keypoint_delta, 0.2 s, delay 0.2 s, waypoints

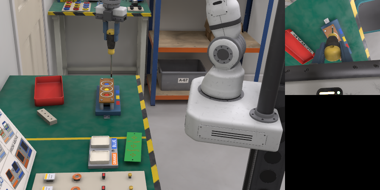R -105 455 1392, -1 100 1, 96 1 -29, 31. Base. Camera 691, 2 45 89, 100 -4 0

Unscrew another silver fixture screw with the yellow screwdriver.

R498500503544501502460500494 B500500500
